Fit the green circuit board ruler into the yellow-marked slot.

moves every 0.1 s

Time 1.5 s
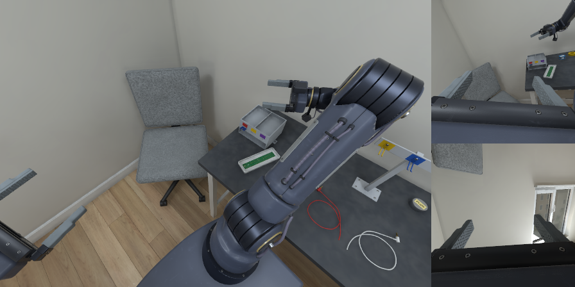C552 R547601381405511530470506405110e569548310 L428583283546508588581537455110e438535177

R500499499 L500500499
R498499498
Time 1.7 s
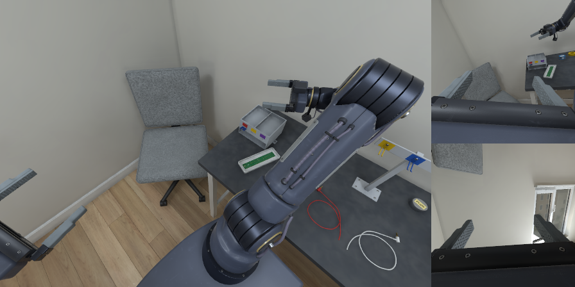C552 R547601381405511530470506405110e569548310 L428583283546508588581537454110e438535177

R492499496500497499500
R482500492499493497500
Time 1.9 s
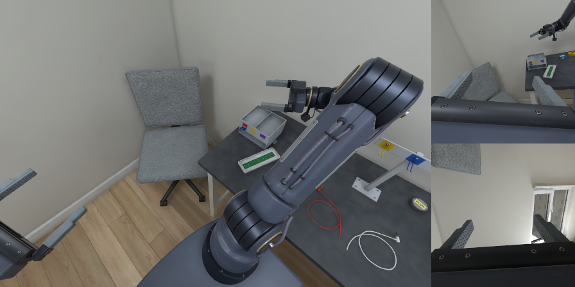C552 R544601380405513527474506404110e569547310 L428583283546508588581537454110e438535177

R471500487498489494500
R462500480498484491500e488491496
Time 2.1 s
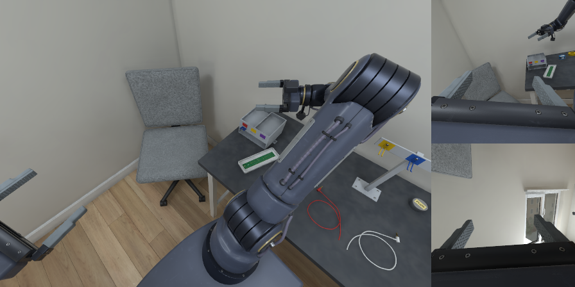C552 R537601377403518518483506402110e566546310 L428583283546508588581537454110e438535177

R455502472498480489500e487489494
R452505464498477486500e483487493
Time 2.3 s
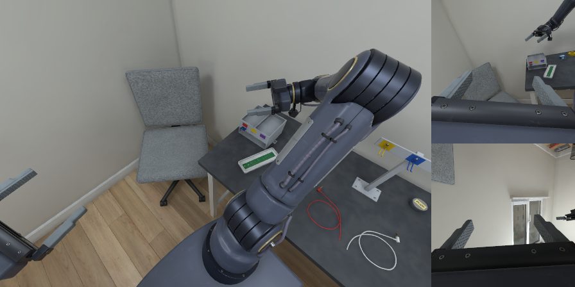C552 R527602370404527501500505400110e564544308 L428583283546508588581537454110e438535177

R453508458498474482500e479486491
R459512452498472478500e476485488
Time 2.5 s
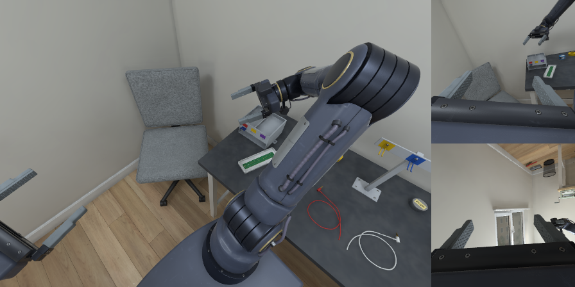C552 R517604361410540482521502402110e559540306 L428583283546508588581537454110e438535177

R468516449499472473500e475484485
R481520450500474468500
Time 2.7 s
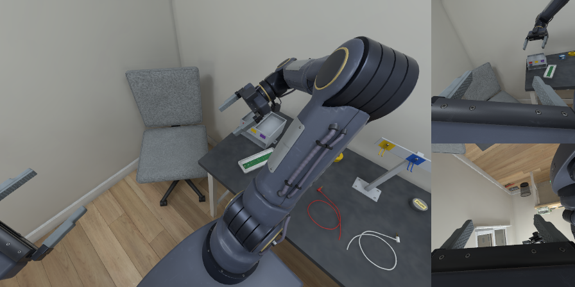C552 R511608350427558465540495408110e554537303 L428583283546508588581537454110e438535177

R495523455500478464500
R510523465503484461500
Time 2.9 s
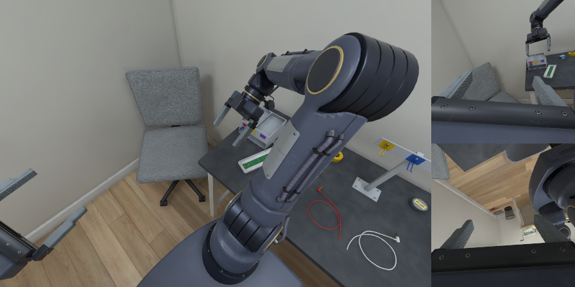C552 R511614341451575456550483415110e548534299 L428583283546508588581537455110e438535177

R522521475507489458500
R530515486511493457500 L500499499
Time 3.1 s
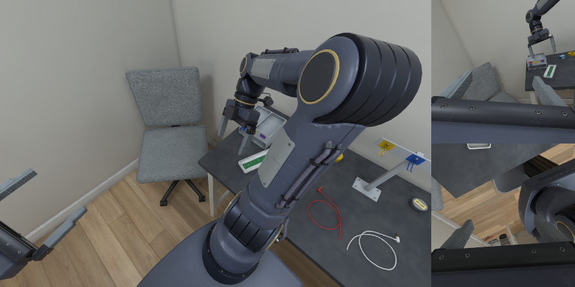C552 R516618336481589459549472417110e543531293 L428583283546508588581537455110e438535177

R534507497516496460500
R535500505520497462500
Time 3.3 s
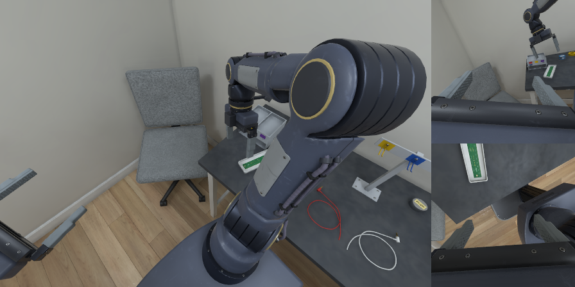C552 R524619336509595471542470415110e539529287 L428583283546508588581537454110e438535177

R531492510521497467500
R526486514523496470500e482497473
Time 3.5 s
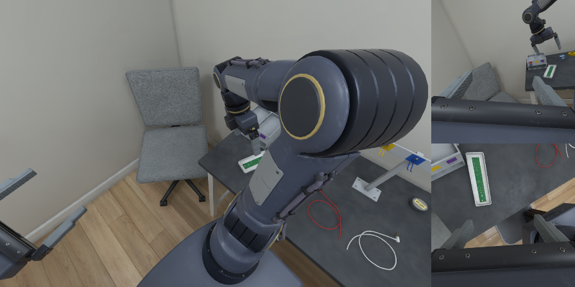C552 R531617339533593488537475411110e534528281 L428583283546508588581537455110e438535177

R520482516523495475500e487499475
R514480516522495480500e489500477
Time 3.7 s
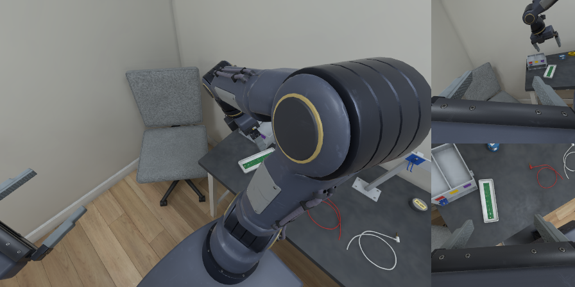C552 R534613343549587505537484409110e531528276 L428583283546508588581537455110e438535177

R510479515520495483500e490501479
R506481513517495486500e492501482
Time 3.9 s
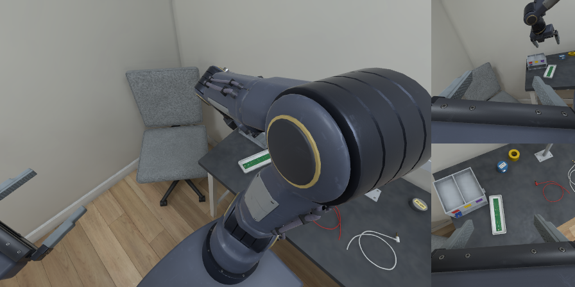C552 R536609346559579519539493408110e529528271 L428583283546508588581537454110e438535177

R503485510513495491500e494501487
R502488507509496494500e496501490
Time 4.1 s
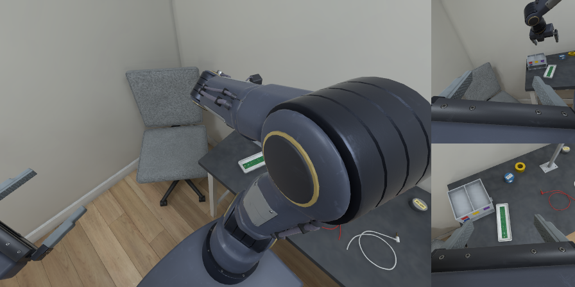C552 R536606348562573528542498409110e527528268 L428583283546508588581537454110e438535177

R501493503505498496500e498501495
hold
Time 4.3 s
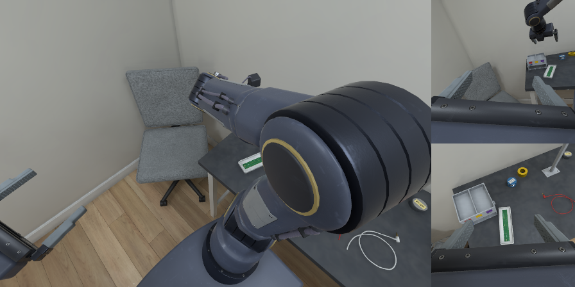C552 R536604349564571531543500410110e527528267 L428583283546508588581537455110e438535177

hold
hold
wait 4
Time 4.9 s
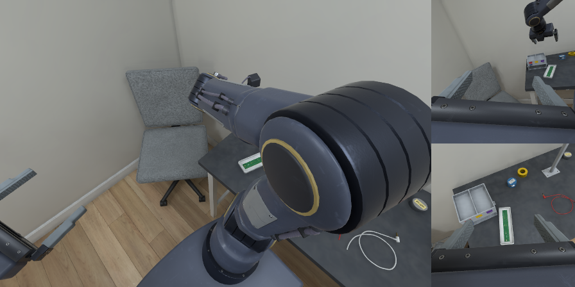C552 R536605349564571530543500410110e527528267 L428583283546508588581537455110e438535177

R501501500 L501501500
R501505500e500506499 L501505500e500505500
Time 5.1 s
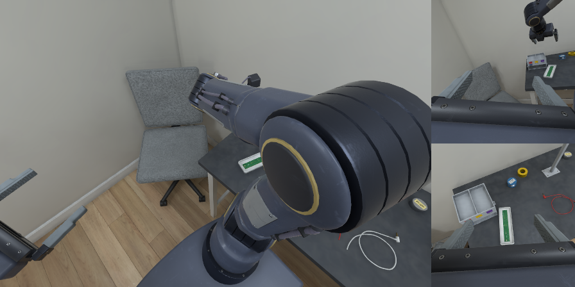C552 R536605349564571530543500410110e527528267 L428583283546508588581537455110e438535177

R501511500e500512498 L500511499e500512500
R501516499e500518498 L500517499e500518499
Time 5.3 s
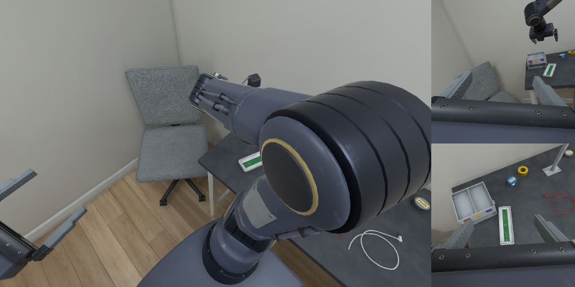C552 R537605349564571530543500410110e527528267 L428583283546508588581537455110e438534177

R500521500e500520500 L501521500e499520501
R500526500e500521503 L501526500e498520504
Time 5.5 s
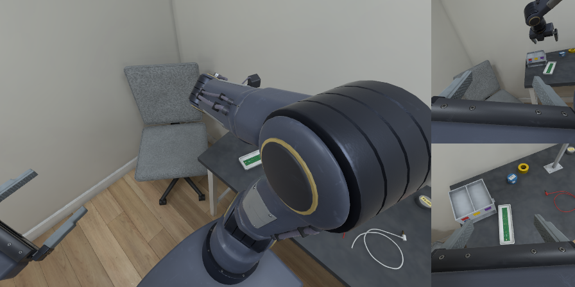C552 R536605349564571531543500410110e527527267 L428584283546508588581537455110e438534178

R501525500e501521502 L501525500e498520503
R501521499e501520500 L501521500e500520501
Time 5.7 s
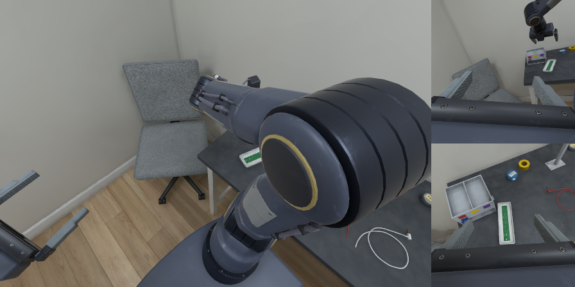C552 R537606349564571531543500410110e527527268 L428585283546508588581537455110e437534178

R500520499e500520499 L501519499e500520500
R500521500e500520500 L500520499e500520500
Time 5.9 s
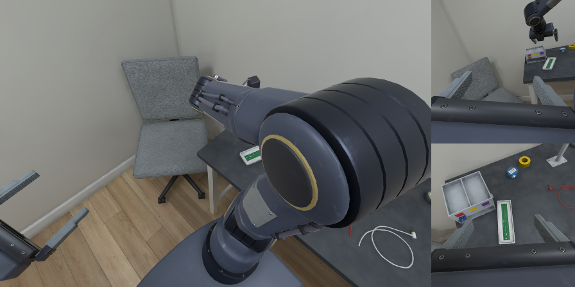C552 R536606349564571531543500410110e527527268 L428585283546508588581537455110e437534179

R501520500e500521499 L500519500e500521499
R501519500e500521498 L501519500e500521499
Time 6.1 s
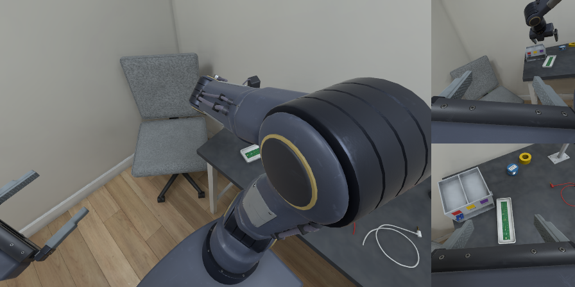C552 R537606349564571530543500410110e527527268 L428584283546508588581537454110e437534178

R500519499e500521499 L501519499e500521499
R500520499e501520499 L500520499e500520500
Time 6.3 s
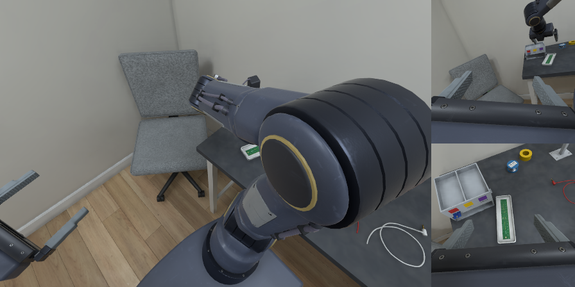C552 R536606349564571530543500410110e527527268 L428584283546508588581537454110e437534178

R501520500e500520500 L500520500e500520500
R501521500e500520500 L501520500e500520501
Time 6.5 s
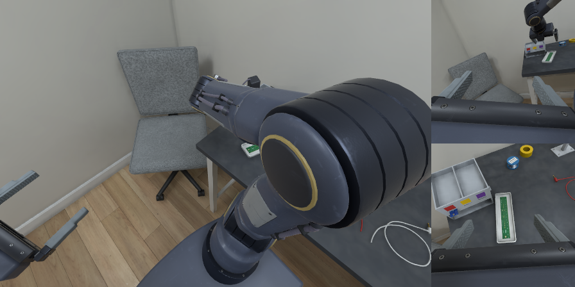C552 R537606349564571530543500410110e527527268 L428585283546508588581537455110e437534178

R500519500e500520499 L501519500e500520499
R500520500e500521499 L501520500e500521500
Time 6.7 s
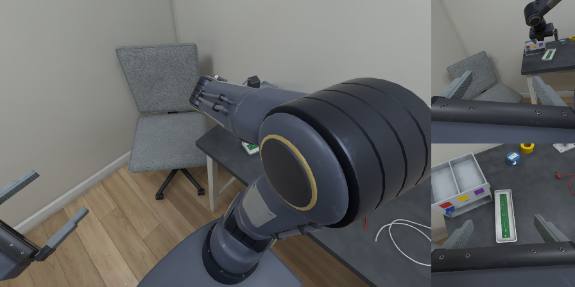C552 R536606349564571530543500410110e527527268 L428585283546508588581537454110e437534178

R501520500e501521499 L500520500e500521500
R501520499e501521498 L500519499e501522499
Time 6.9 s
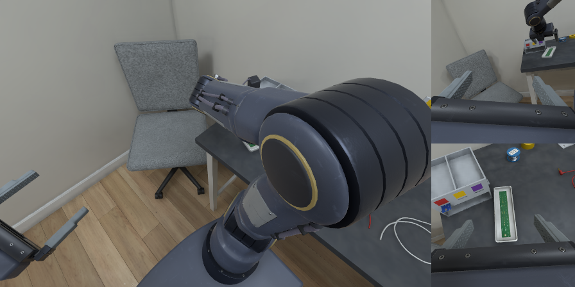C552 R537606349564571530543500410110e527527268 L428584283546508588581537455110e437534178

R500516499e500521496 L501516499e502522496
R500510500e500517496 L501510500e502518496
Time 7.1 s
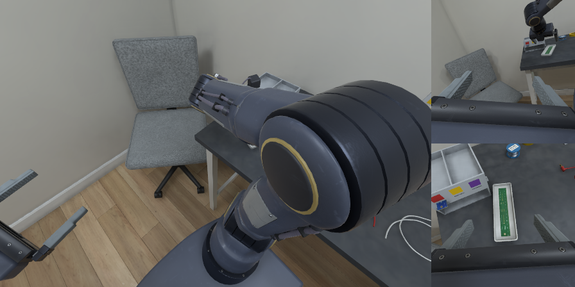C552 R536605349564571530543500410110e527527267 L428583283546508588581537454110e438534178

L501504500
hold
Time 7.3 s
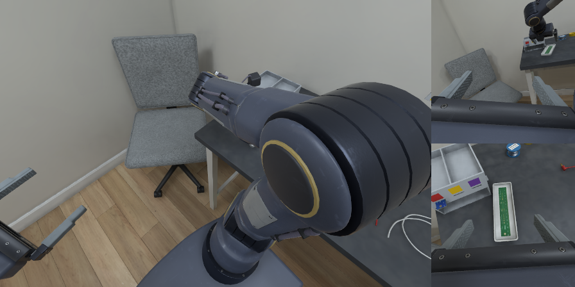C552 R536604349564571530543500410110e527529266 L428582283546508588581537454110e438535177

hold
hold
hold
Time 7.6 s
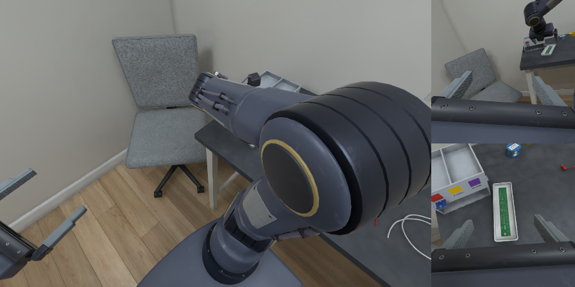C552 R536604349564571530543500410110e527529267 L428583283546508588581537454110e438535177

R500504499501500500460
R500508499501500499460
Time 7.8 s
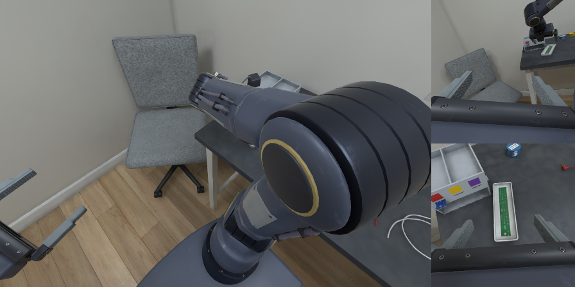C552 R536605349564570531543500410110e527528267 L428583283546508588581537455110e438535177

R500509499501500499460
R500509499500500499500 L500500500
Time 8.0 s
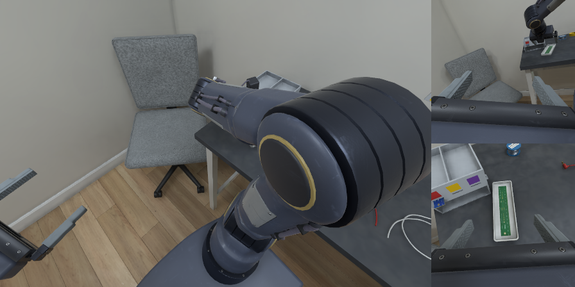C552 R536607349565570531543500410106e526528268 L428583283546508588581537455110e438535177

R501509499500500498460
R500509499501500498460
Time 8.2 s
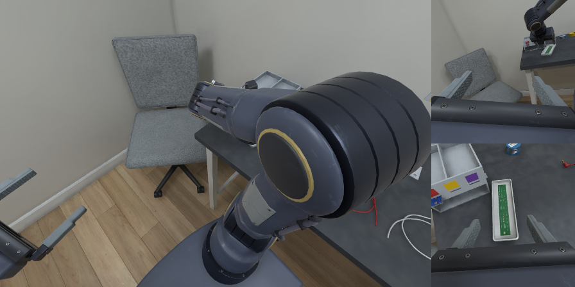C552 R536609349566569531543500410077e526528270 L428583283546508588581537455110e438535177

R500509499501500499460
R500508499501500499468
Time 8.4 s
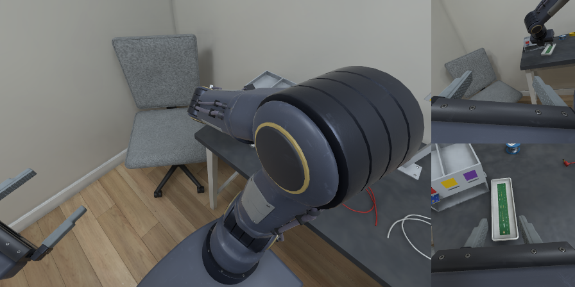C552 R536611348567568532543500410048e526528271 L428583283546508588581537455110e438535177

R500508499501500499500
R500509499
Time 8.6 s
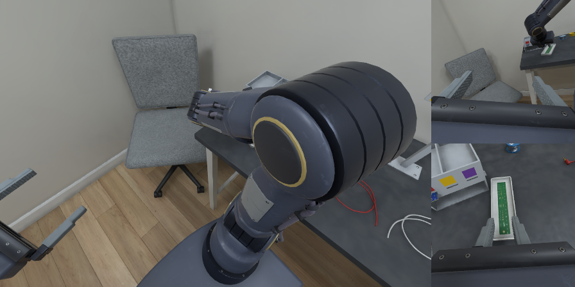C552 R536613348567567532543500410031e525528273 L428583283546508588581537455110e438535177

R500509499501499499500
R500509499501500498500
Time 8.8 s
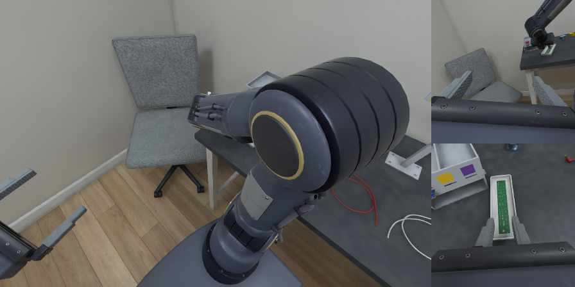C552 R536615348568566533544500410031e525528274 L428583283546508588581537455110e438535177

R500509499
R500509500500500499500
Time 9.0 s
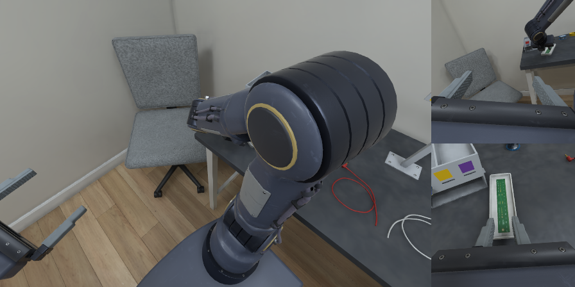C552 R536617348569565533543500410031e524528276 L428583283546508588581537455110e438535177

R500510499
R500511499
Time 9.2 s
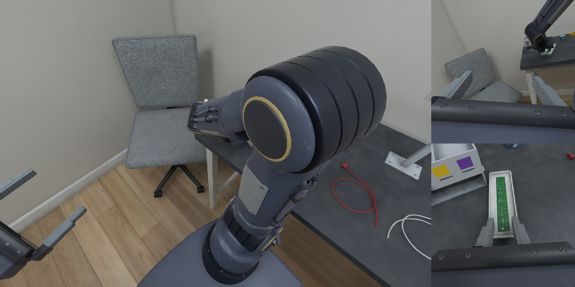C552 R536619348569564533543500410031e524528278 L428583283546508588581537455110e438535177

R500511500
R500509500
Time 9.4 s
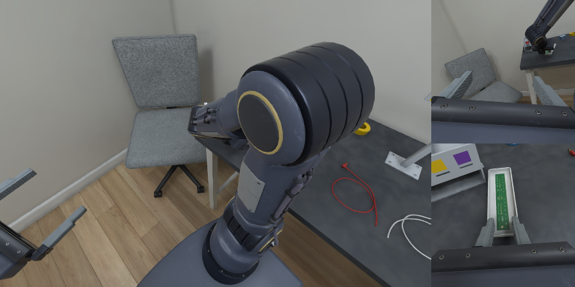C552 R536621348569564533543500410031e522528281 L428583283546508588581537455110e438535177

Re500500505
hold
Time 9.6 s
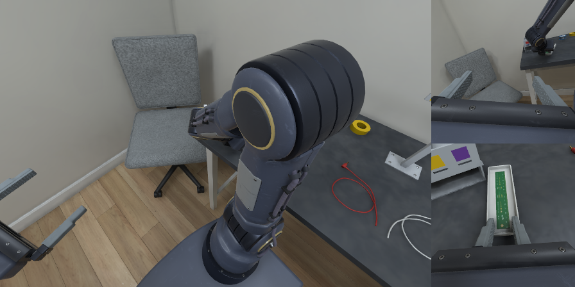C552 R536622348569564533543500410031e522528282 L428583283546508588581537455110e438535177

R501500500
hold
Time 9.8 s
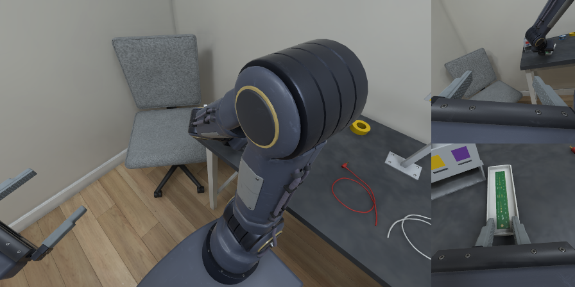C552 R536622348569564533543500410031e522528282 L428583283546508588581537455110e438535177

R501500499500500500469
hold
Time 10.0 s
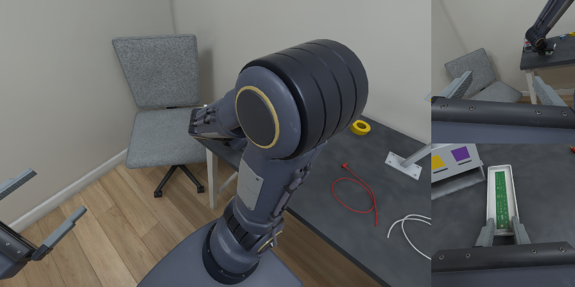C552 R536622348569564533543500410030e522528282 L428583283546508588581537455110e438535177

hold
hold
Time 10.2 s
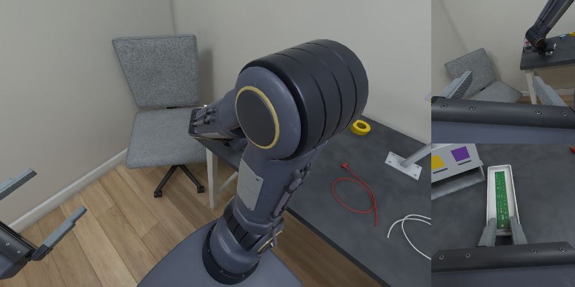C552 R536622348569564533543500410024e522528282 L428583283546508588581537455110e438535177

R500499500
R500494500
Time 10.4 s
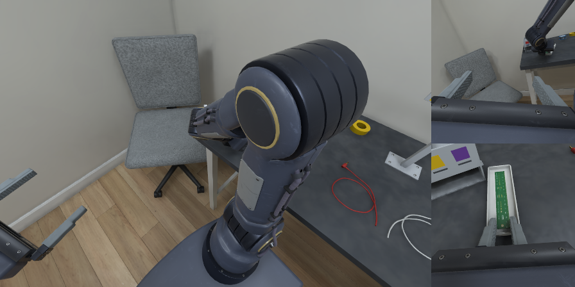C552 R536622348569564533543500410024e522528282 L428583283546508588581537454110e438535177

R501486500
R501478500
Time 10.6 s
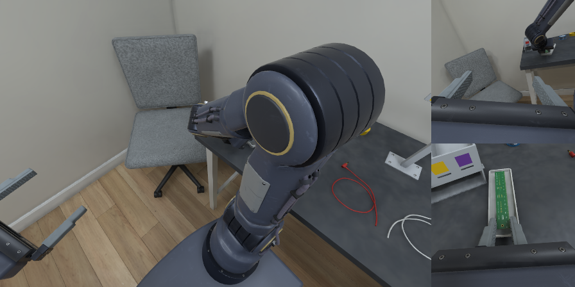C552 R536618348569565533544500410024e525528280 L428583283546508588581537454110e438535177

R501472500
R500472499
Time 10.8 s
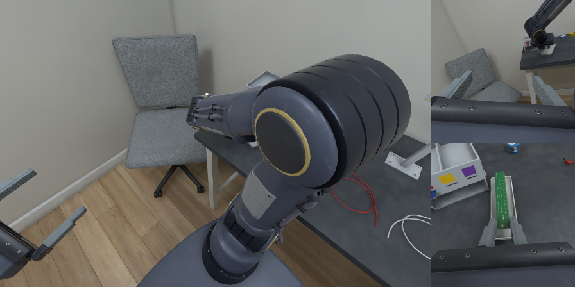C552 R536612348568565533544500410024e526528275 L428583283546508588581537454110e438535177

R500478499
R501487500
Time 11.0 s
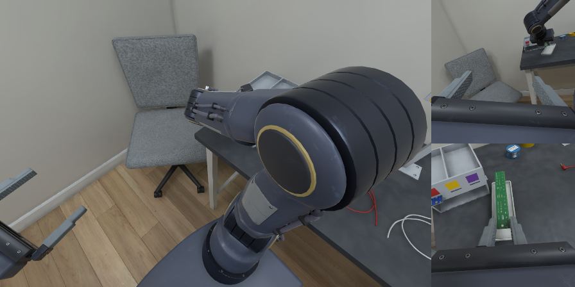C552 R536608348569565533543500410024e526528271 L428583283546508588581537454110e438535177

R501495500
R501499500
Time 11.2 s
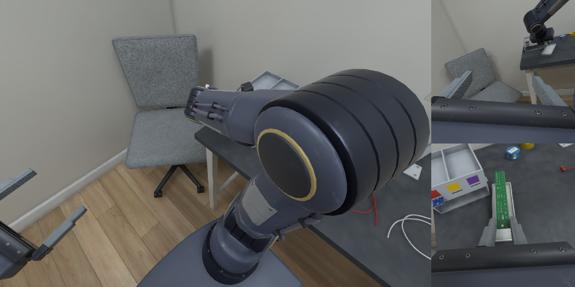C552 R536607348569564533543500410024e526528270 L428583283546508588581537454110e438535177

hold
R499500499
R489501495
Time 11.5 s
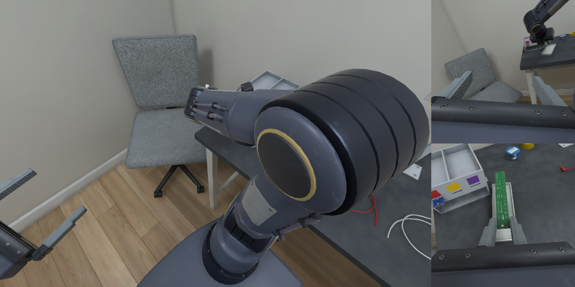C552 R535607348569564533543500410024e526528270 L428583283546508588581537454110e438535177

R477502491500499500500
R469503493500494500500
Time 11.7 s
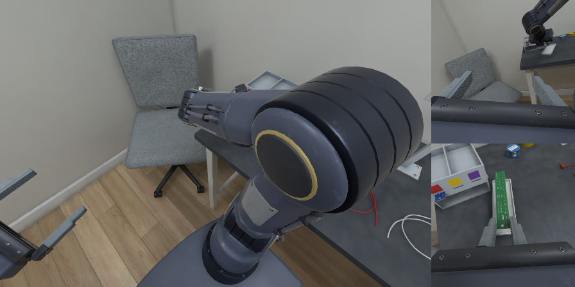C552 R530608346569564534544500410024e525528270 L428583283546508588581537455110e438535177

R468504499500488500500
R472505505500484500500
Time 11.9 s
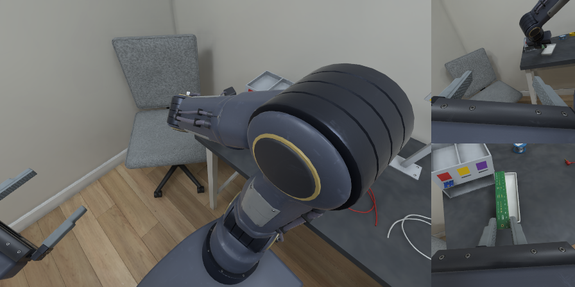C552 R523609345566564540552500414024e525528271 L428583283546508588581537455110e438535177

R478505509500483500500
R483504510500484501500
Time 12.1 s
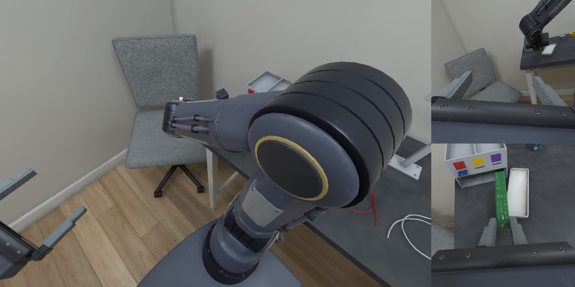C552 R518610347560564548562500422024e526528271 L428583283546508588581537455110e438535177

R488503510500486501500
R499501512500492500500
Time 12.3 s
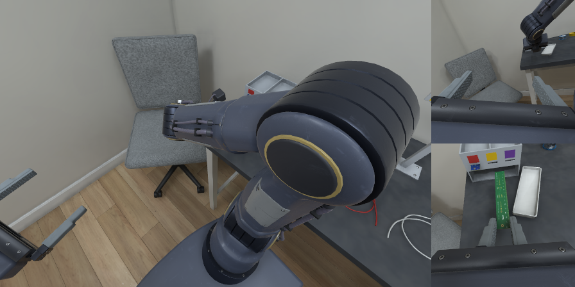C552 R515611350555564554570500429024e528528272 L428583283546508588581537455110e438535177

R508500513500497500500e508500508
R507500509
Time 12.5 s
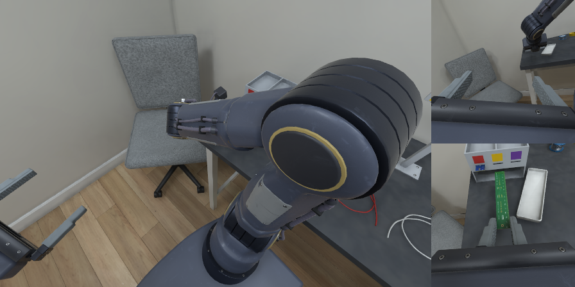C552 R517611352553564555572500431024e529528273 L428583283546508588581537455110e438535177

hold
hold
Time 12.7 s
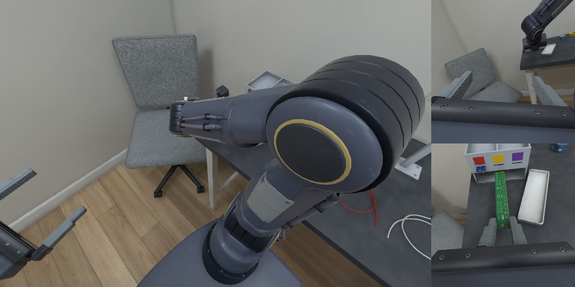C552 R517611353553564555572500431024e530528274 L428583283546508588581537454110e438535177

hold
R504498502
